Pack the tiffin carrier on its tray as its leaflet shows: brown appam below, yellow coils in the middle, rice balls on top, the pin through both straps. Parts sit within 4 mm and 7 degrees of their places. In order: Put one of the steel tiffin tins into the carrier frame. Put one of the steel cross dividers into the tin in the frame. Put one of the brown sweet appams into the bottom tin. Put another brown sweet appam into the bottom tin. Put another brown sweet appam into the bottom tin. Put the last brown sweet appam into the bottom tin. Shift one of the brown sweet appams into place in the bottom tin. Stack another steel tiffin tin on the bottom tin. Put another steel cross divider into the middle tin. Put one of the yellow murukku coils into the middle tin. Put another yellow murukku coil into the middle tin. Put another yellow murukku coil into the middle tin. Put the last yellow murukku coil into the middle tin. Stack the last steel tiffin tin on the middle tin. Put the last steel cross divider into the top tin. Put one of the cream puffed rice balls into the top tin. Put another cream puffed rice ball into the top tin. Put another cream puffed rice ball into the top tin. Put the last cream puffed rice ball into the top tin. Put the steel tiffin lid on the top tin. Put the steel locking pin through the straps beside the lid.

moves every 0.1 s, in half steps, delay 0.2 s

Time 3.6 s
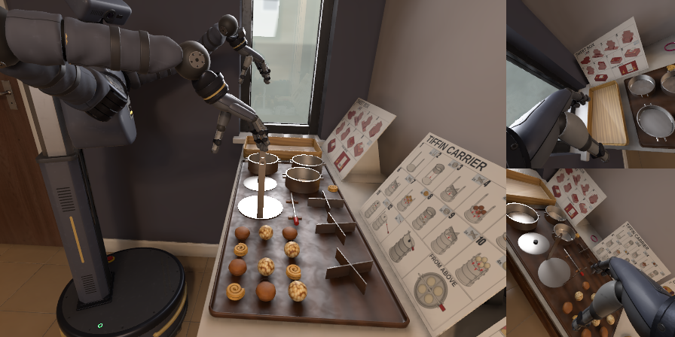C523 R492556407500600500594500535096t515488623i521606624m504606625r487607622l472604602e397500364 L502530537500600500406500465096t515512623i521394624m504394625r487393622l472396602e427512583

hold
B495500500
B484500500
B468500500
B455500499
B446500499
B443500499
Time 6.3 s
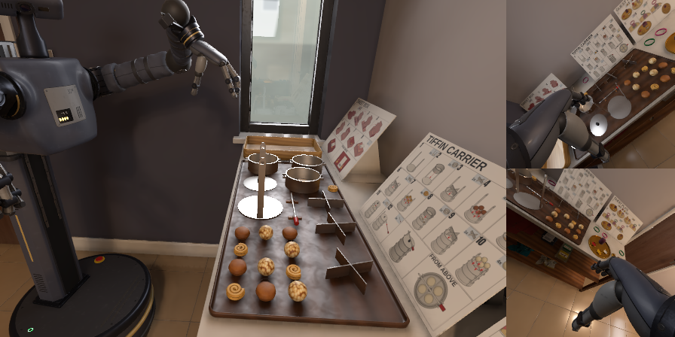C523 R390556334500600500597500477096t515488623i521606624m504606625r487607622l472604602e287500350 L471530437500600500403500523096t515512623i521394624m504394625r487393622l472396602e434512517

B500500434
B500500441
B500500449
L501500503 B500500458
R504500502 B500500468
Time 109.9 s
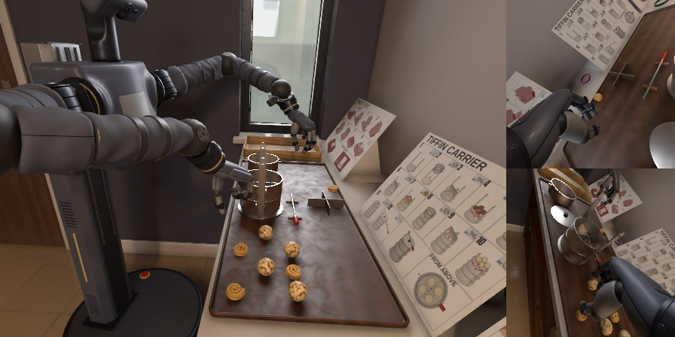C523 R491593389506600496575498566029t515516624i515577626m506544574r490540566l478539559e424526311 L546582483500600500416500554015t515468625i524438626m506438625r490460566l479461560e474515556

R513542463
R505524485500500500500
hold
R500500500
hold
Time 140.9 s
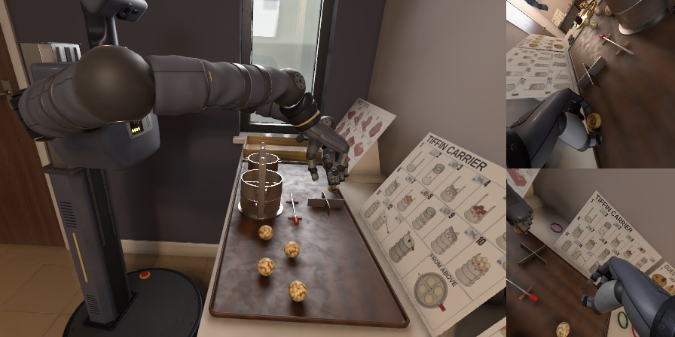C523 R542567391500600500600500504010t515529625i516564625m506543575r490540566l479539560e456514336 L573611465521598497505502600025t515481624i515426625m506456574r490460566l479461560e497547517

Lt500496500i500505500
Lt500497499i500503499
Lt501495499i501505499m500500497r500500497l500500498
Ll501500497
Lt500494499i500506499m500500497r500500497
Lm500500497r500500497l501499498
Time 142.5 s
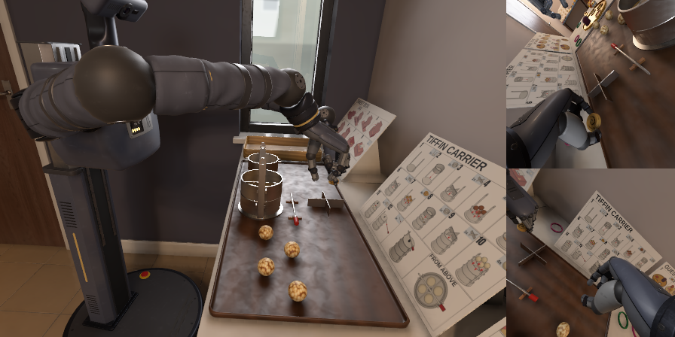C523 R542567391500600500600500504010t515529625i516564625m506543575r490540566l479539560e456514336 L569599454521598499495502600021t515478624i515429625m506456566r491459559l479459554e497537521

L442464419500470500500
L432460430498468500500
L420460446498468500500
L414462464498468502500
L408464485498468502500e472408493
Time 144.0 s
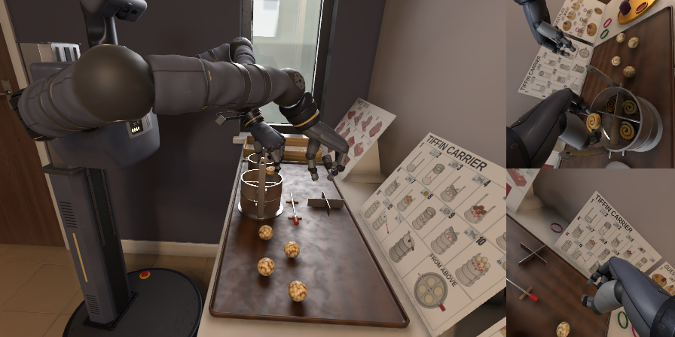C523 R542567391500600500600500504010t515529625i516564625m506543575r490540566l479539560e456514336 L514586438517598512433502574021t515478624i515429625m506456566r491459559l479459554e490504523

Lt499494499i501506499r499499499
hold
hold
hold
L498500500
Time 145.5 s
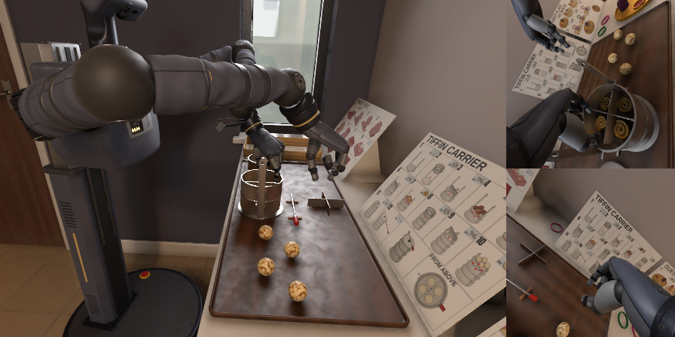C523 R542567391500600500600500504010t515529625i516564625m506543575r490540566l479539560e456514336 L514588438517598512433502574026t514482624i515425625m506456569r490458560l478459555e491504522

hold
Lr500500502
Lr500500502l500500501
Lr500500502
hold
L498496500r500501501l501501501
L498474500r500501501
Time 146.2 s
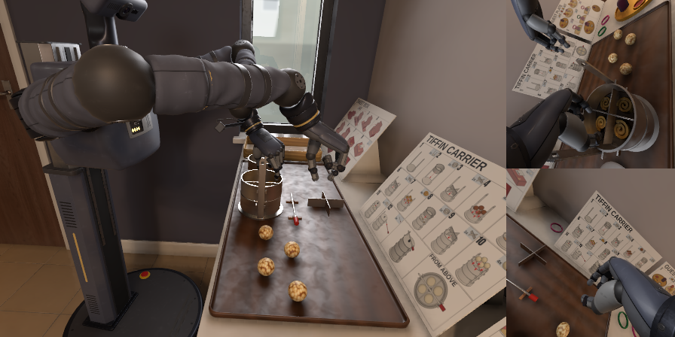C523 R542567391500600500600500504010t515529625i516564625m506543575r490540566l479539560e456514336 L514588438517598512433502574027t514482624i515424625m506457574r490458564l478459558e490504522

L500446500
L500424500r500501501l500501501
L500412500e468448512
L500410500e466448513
L500416500e470458512
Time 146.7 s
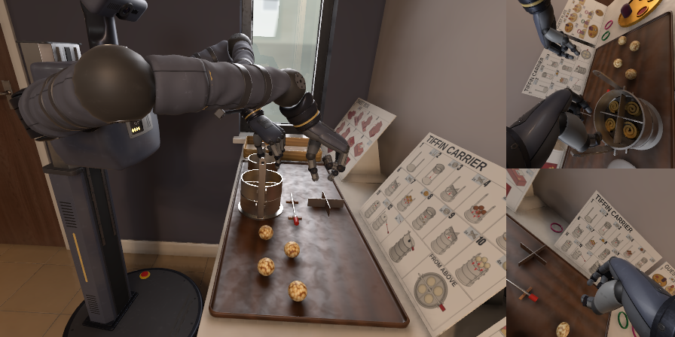C523 R542567391500600500600500504010t515529625i516564625m506543575r490540566l479539560e456514336 L514573438517598512433502574027t514482624i515424625m506457574r490460566l478461559e485496525

L500434500l501500500e477470508
L500454500
L500478500
L500492500
hold
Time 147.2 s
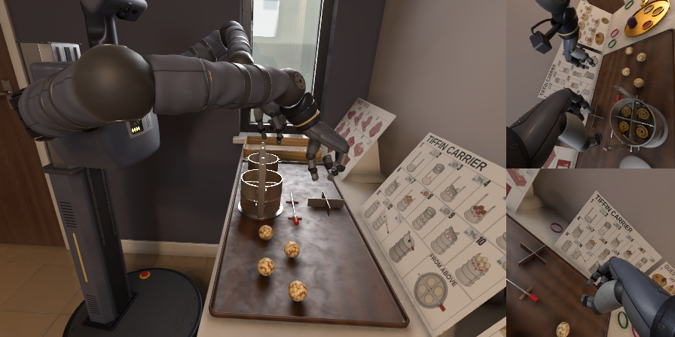C523 R542567391500600500600500504010t515529625i516564625m506543575r490540566l479539560e456514336 L514558438517598512433502575027t514482624i515424625m506457574r490460566l479461559e480489527

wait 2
Lt501504501i501495501m500500505
Lt500512502i503485502m499498522
Lt500522501i504480501m499477542
Lt500524498i506477498m500445543
Lt501517497i506485497m501448526
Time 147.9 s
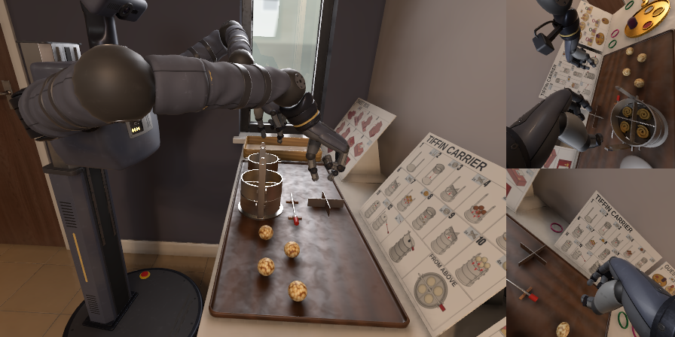C523 R542567391500600500600500504010t515529625i516564625m506543575r490540566l479539560e456514336 L514558438517598512433502574041t515491626i517413627m505456590r490460566l479461559e480489527

Lm501463507
Lt500503499m501484500
hold
hold
L500470500t500490501i500509501m500505499
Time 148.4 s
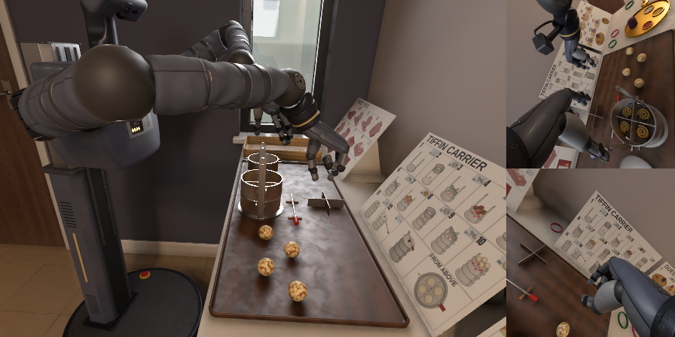C523 R542567391500600500600500504010t515529625i516564625m506543575r490540566l479539560e456514336 L514558438517598512433502574096t515512623i524394624m506395626r490460566l479461559e480489527

L500436500t500484501i500515501m500511499
L500410500t500485501i500513501m500512500
L498398500t500488500i500511500m500513500e471470506
L498392500t500487500i500511500m500513500e470468502
L499398504t500487500i500510500m500512500e476474503
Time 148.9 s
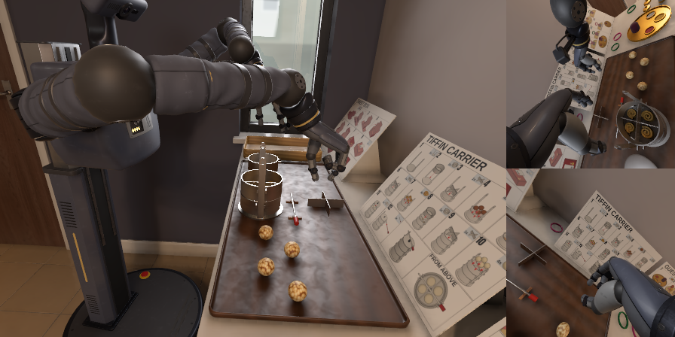C523 R542567391500600500600500504010t515529625i516564625m506543575r490540566l479539560e456514336 L514544438517598512433502574073t515496624i524409626m506406625r490460566l479461559e475484529

L498430523498502500500t500488500i500511500m500512500e481494526
L498466545494506499500t500490500i500512500m500512500e484516554
L497514568490510500500t500491500i500513500m500512500e485542580
L497552582490512500500t500491500i500506500m500511500e483564595
L496570584490512502500t500497500i500506500m500505500e478578598
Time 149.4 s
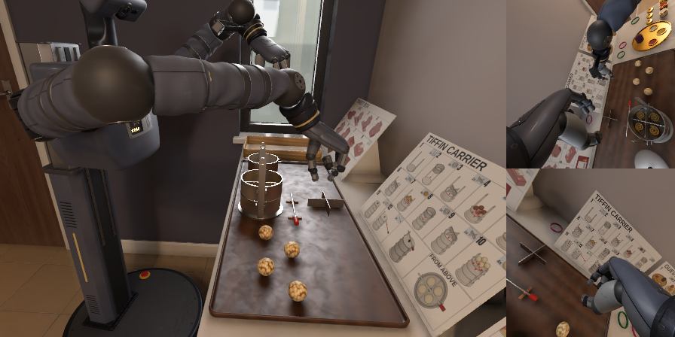C523 R542567390500600500600500504010t515529625i516564625m506543575r490540566l479539560e456514336 L514526444518598509436505576036t515478625i524428626m506427625r490460566l479461559e470485539

L495572580488512502500t500497500m500504500e471584593
L495572578488512500500t500497499i500505499m500502499r500500499e460588591
L493572581490514500500t500498500i500501500m500501500r500499500e453592582
L493572583490514500500e444592572
L495570582490512500500i500499500r500500501
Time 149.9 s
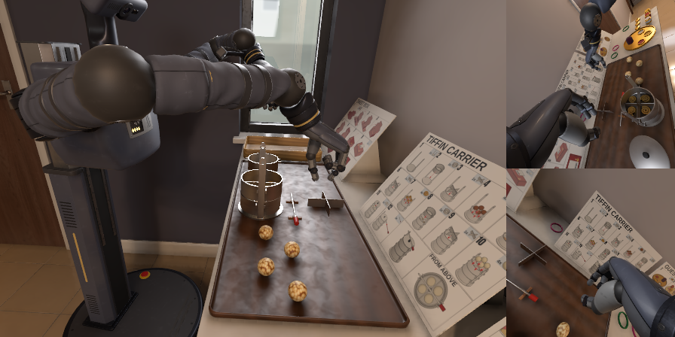C523 R542567391500600500600500504010t515529625i516564625m506543575r490540566l479539560e456514336 L512544465518598496445513582019t515471624i524437625m506436625r490460566l479461559e461508564

L495570580490512500500
L495572578490512500500
L497572580490512500500
L497570582490512500500
L495570580490514500500
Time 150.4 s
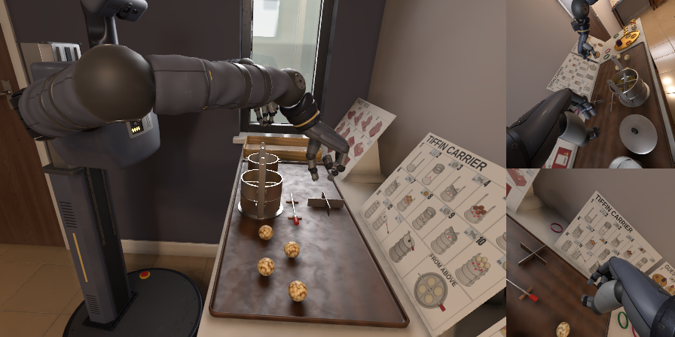C523 R542567391500600500600500504010t515529625i516564625m506543575r490540566l479539560e456514336 L511563487517597484455522586020t515471625i524436625m506435625r490460566l479461559e442530578

L495572580490514500500
L497572580490514500500
L497572580490514500500
L497570578490512500500
L496564574490512500500
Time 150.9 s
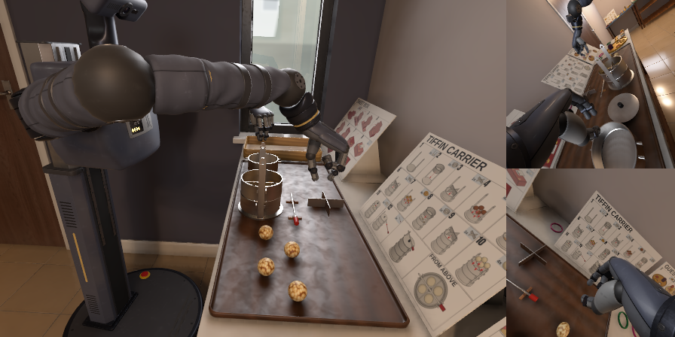C523 R542567391500600500600500504010t515529625i516564625m506543575r490540566l479539560e456514336 L510582508514595472465531588020t515471625i524436625m506435625r490460566l479461559e428539581

L497552560494510499500
L498536541496506499500
L500518520498504500500
L499506506
hold
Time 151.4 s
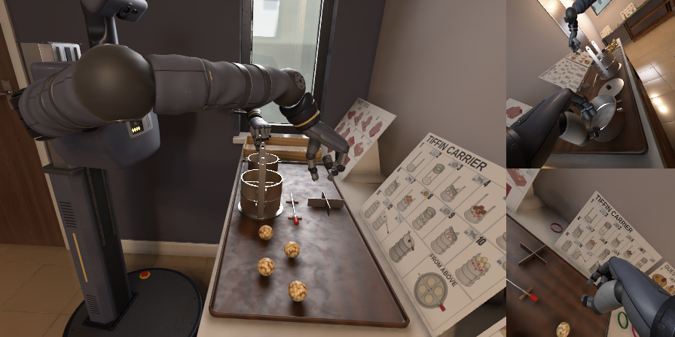C523 R542567391500600500600500504010t515529625i516564625m506543575r490540566l479539560e456514336 L509596523511593464472538588020t515471625i524436625m506435625r490460566l479461559e427540581

hold
hold
R497500472 L500520500
R495500444 L500542500
R496500436 L500548498
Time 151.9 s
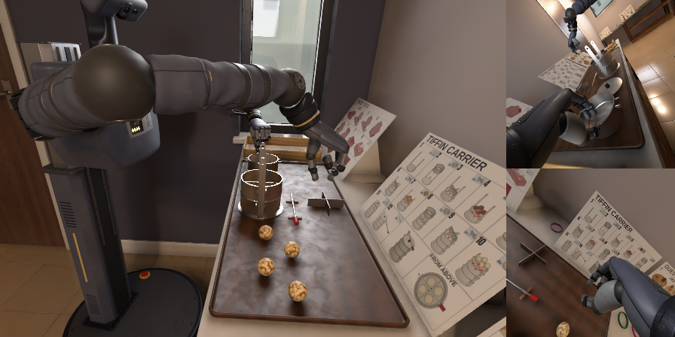C523 R542567389500600500600500504010t515529625i516564625m506543575r490540566l479539560e455514335 L509598524511593464473538588020t515471625i524436625m506435625r490460566l479461559e427540581

R496502448 L500540498
R499502472 L500524500500502500500
L500508502
hold
Lt500495500i500504500m500504500
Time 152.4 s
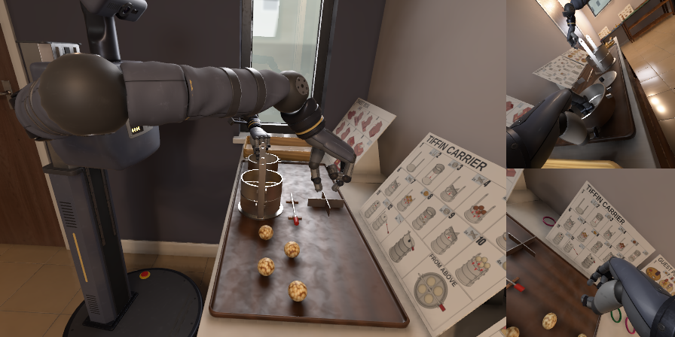C523 R541567378500600500600500504010t515529625i516564625m506543575r490540566l479539560e451516329 L509606523510593464473538589020t515471625i524436625m506435625r490460566l479461559e432538580

Lt500494500i500505500m500505500
Lt500494500i500505500m500505500
L500500500t500495500i500505500m500505500
Lt500495500i500505500m500505500
Lt500495500i500506500m500505500
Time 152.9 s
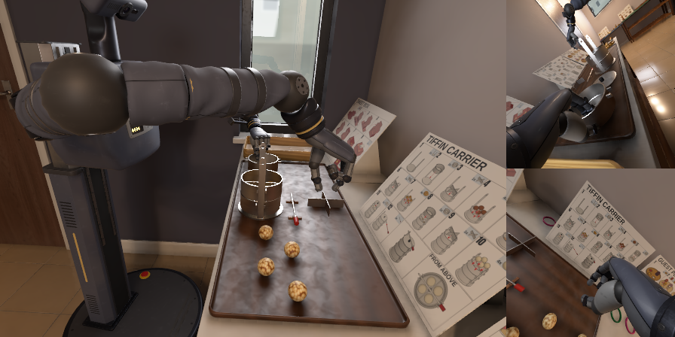C523 R541567378500600500600500504010t515529625i516564625m506543575r490540566l479539560e451516329 L509606523511593464473538589007t515464625i524442626m506441625r490460566l479461559e431538580

Lm500505500
Lt500495498i499503499m500502499r500500499
Lt501488495i498505497m499504497r500500497l500499498
Lt502482493i498508497m499506496l500500497
Lt502482493i498508497m499507496r500500497l501500497
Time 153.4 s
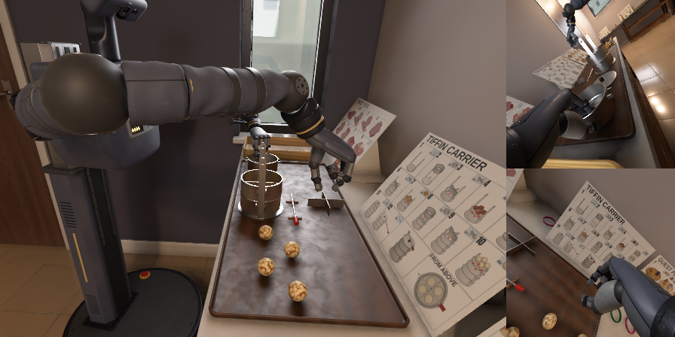C523 R541567378500600500600500504010t515529625i516564625m506543575r490540566l479539560e451516329 L509606523511593464473537589002t515461625i524445626m506445625r490460565l479461559e431538580

Li498509497m500508496r500500497l501499498
Lr500500497l501499498
Lr500500497l500500498
Lr500500497l500500498
hold
Lr500499497l500499498
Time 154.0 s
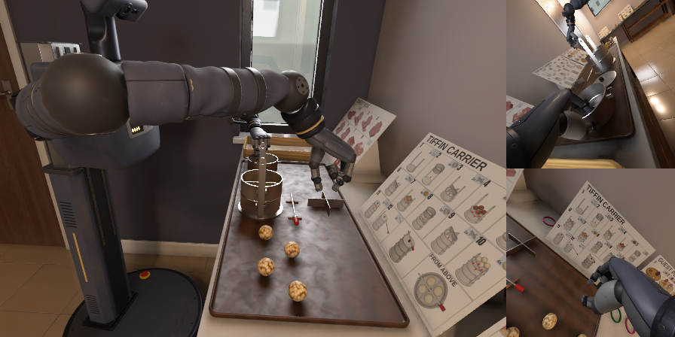C523 R541567378500600500600500504010t515529625i516564625m506543575r490540566l479539560e451516329 L509607524510593464473537589000t515460624i523446626m507445625r490460560l479460554e432538580

hold
hold
Lr499499499l500499499
hold
hold
Lr500498499
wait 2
L500484500
L501466496500498500500
L506448480500492498500
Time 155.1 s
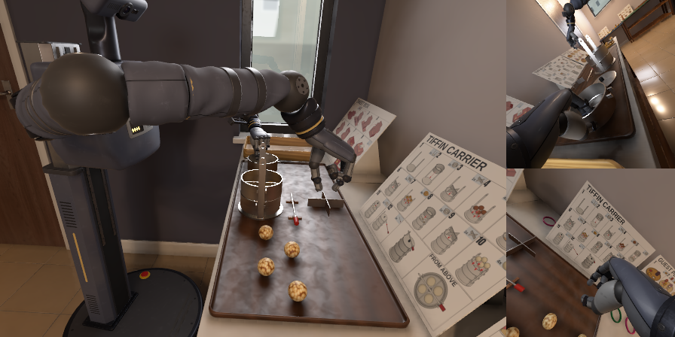C523 R541567378500600500600500504010t515529625i516564625m506543575r490540566l479539560e451516329 L509606524510593464473537589000t515460624i523446626m507445625r490457556l478458551e431538580

L515438462500484498500
L525436440500474500500
L532440423498466502500
L533446418498466500500
L528452423500468498500
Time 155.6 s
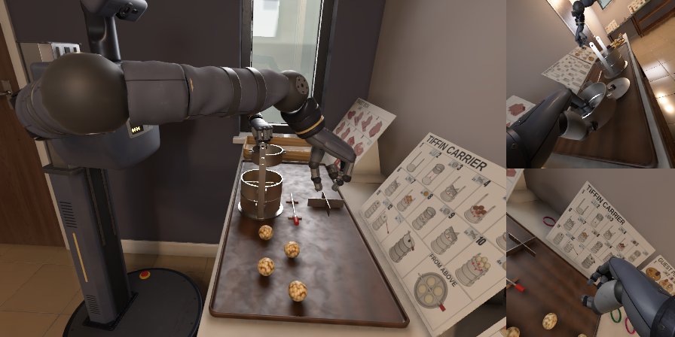C523 R541567378500600500600500504010t515529625i516564625m506543575r490540566l479539560e451516329 L513592514516593467461537584000t515460624i523446626m507445625r490457556l478458551e429538581

L523456430500470498500
L517460438498472500500
L513462442498474500500t503484494
L512464445498474500500
L510462443498474500500
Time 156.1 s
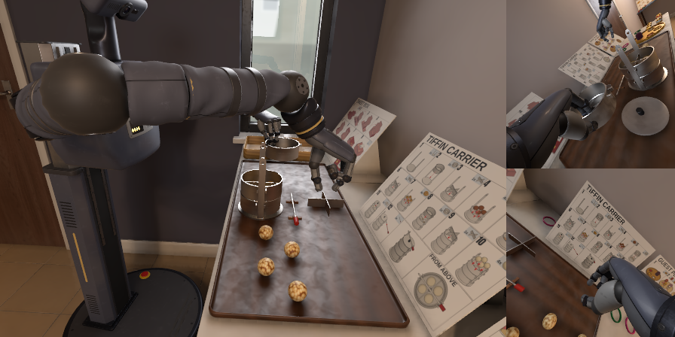C523 R541567378500600500600500504010t515529625i516564625m506543575r490540566l479539560e451516329 L520580495524593472439537570000t515460624i523446626m507445625r490457556l478458551e438535579

L507460442498472498500
L506456436500470498500
L502450426500466500500
L494444418498460498500
R500500498 L488442415498458498500
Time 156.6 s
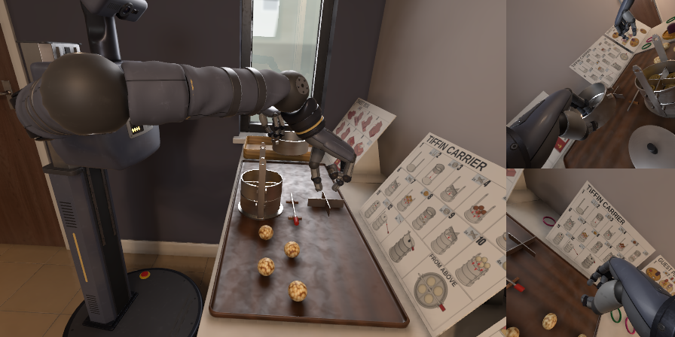C523 R541567378500600500600500504010t515529625i516564625m506543575r490540566l479539560e451516329 L522570479530593479424537553000t515460624i523446626m507445625r490457556l478458551e455528572

L480442416498460498500
L472444420500460500500
L463444422500460500500
L457444423500460500500e572418354
L449446422500460502500e550412344
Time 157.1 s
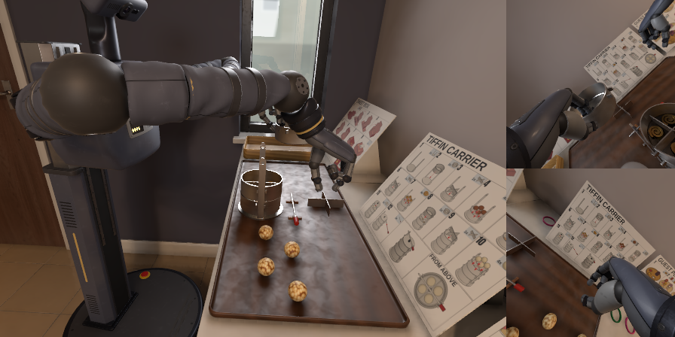C523 R541567378500600500600500504010t515529625i516564625m506543575r490540566l479539560e451516329 L518555457536593490410538522000t515460624i523446626m507445625r490457556l478458551e482514545

L441446424502460502500e518396340
L433454425502462500500e484384340
R498498500 L431468426502462500500e456388342
L436496433500464500500e446414356
L451534446500472500500e450446377
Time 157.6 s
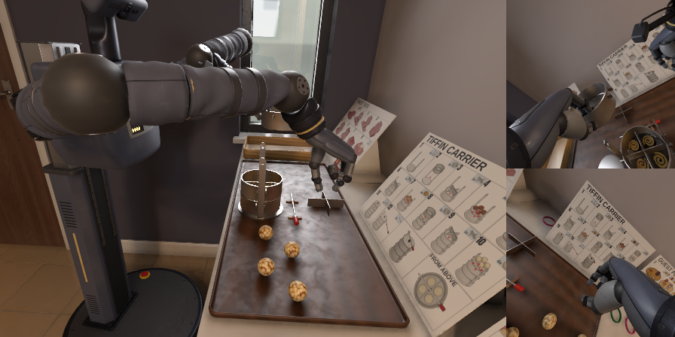C523 R541567378500600500600500504010t515529625i516564625m506543575r490540566l479539560e451516329 L503542438537593504408538489000t515460624i523446626m507445625r490457556l478458551e484486503

L469556467500482500500e462470407
L487554486e479488443
L496536499500498500500e495502472
L498516500e500504492
hold
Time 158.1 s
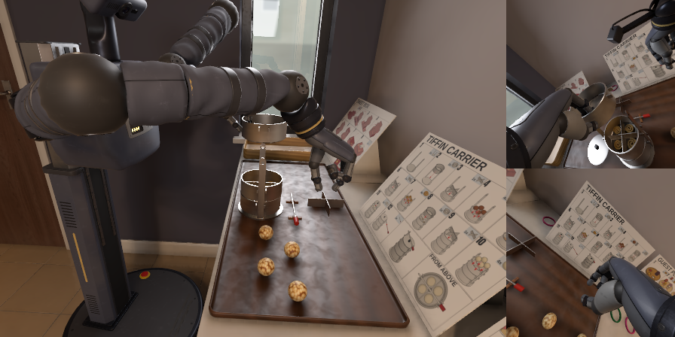C523 R541567378500600500600500504010t515529625i516564625m506543575r490540566l479539560e451516329 L493551428536593511412538472000t515460624i523446626m507445625r490457556l478458551e476479482

L500498500
hold
hold
L504520499500496500500
L506542499500494500500e525536479
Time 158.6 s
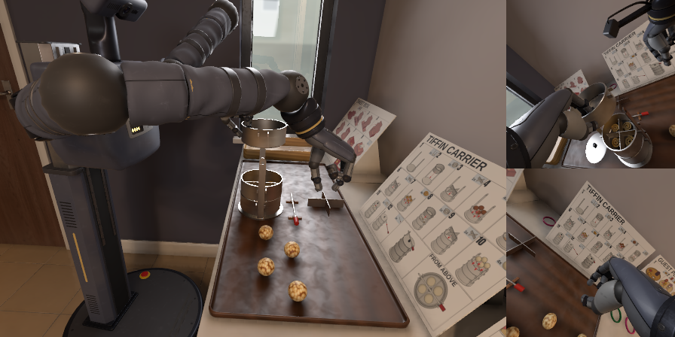C523 R541567378500600500600500504010t515529625i516564625m506543575r490540566l479539560e451516329 L493552428536593511412538472000t515460624i523446626m507445625r490457556l478458551e476479482

L504560499500496500500e545564479
L502564500e552580482
L500556500e544576487
L498544500e533564492
L496542501e527560493
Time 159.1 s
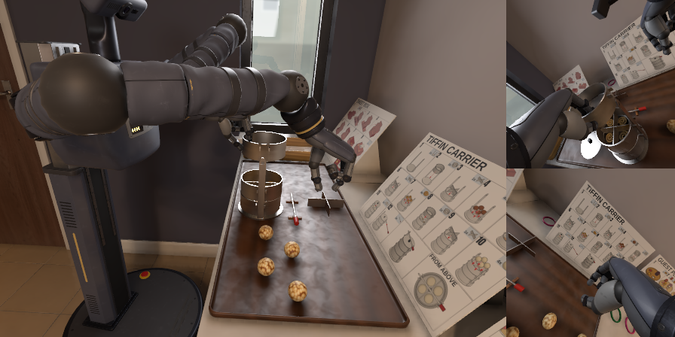C523 R541567378500600500600500504010t515529625i516564625m506543575r490540566l479539560e451516329 L494565427535593512412537470000t515460624i523446626m507445625r490457556l478458551e486495477

L496544501e525560493
L500546502e521558494
L500542502t503484494i499507497m499509496
L500526500
hold
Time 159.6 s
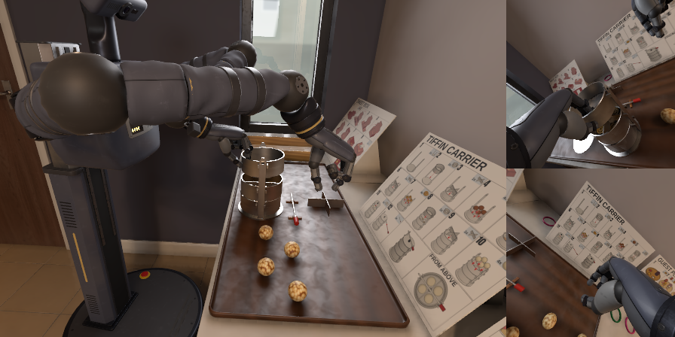C523 R541567378500600500600500504010t515529625i516564625m506543575r490540566l479539560e451516329 L494577428535593512412537470000t515460624i523446626m507445625r490457556l478458551e492510475

hold
hold
hold
L498500500504500501500
L498502498507500505500
L498504498
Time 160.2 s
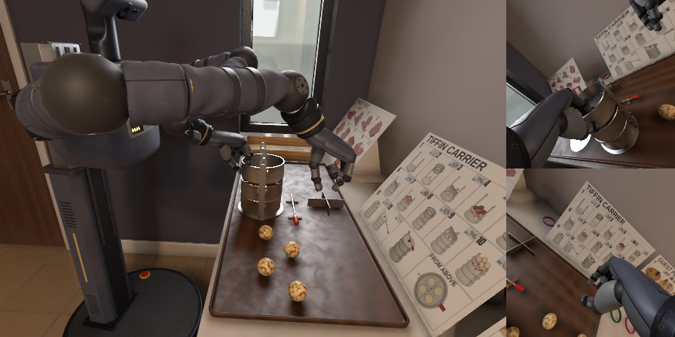C523 R541567378500600500600500504010t515529625i516564625m506543575r490540566l479539560e451516329 L494580427535593512412537470000t516460624i524446625m507445625r490457556l478458551e492511475

L500506500
L500506500
L500504500t502488496i499505498m499507497
Lt501496499i500502499m499502499
Lt500501500i500499500m500499500
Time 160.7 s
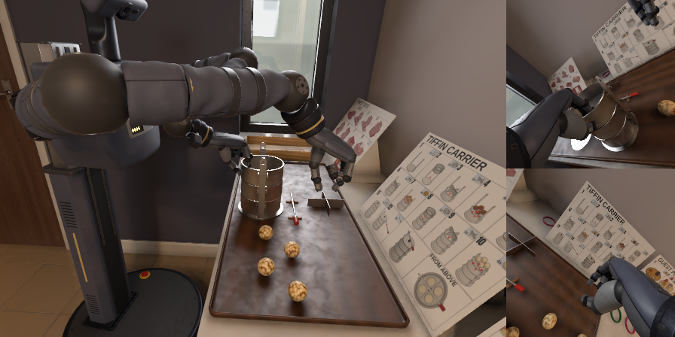C523 R541567378500600500600500504010t515529625i516564625m506543575r490540566l479539560e451516329 L494581427533593514411536471000t516460624i524446625m507445625r490457556l478458551e492511474

Lt500502500i500498500m500498500
Lt500503500i500497500m500497500
Lt500504500i500496500m500496500
Lt500505500i500495500m500496500r500502504l501502502
Li500497500r500501503l501503503
Lr500502506l500502505
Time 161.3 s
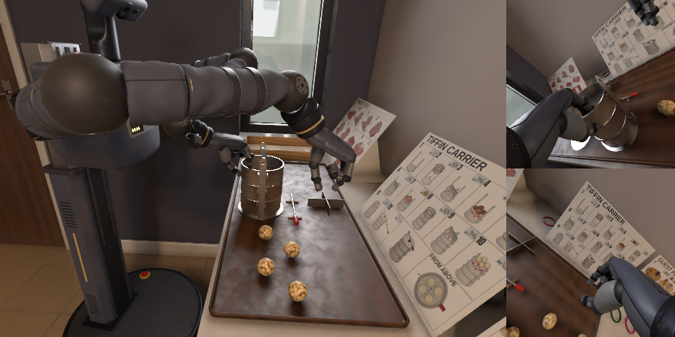C523 R541567378500600500600500504010t515529625i516564625m506543575r490540566l479539560e451516329 L494581427533593515412536471009t515465624i524441625m507440626r490457556l478458551e492511474

Lr500500504
Lr500500504l501500503
Lr500500502l501500502
Lr500500502
Lr500500502l500500502
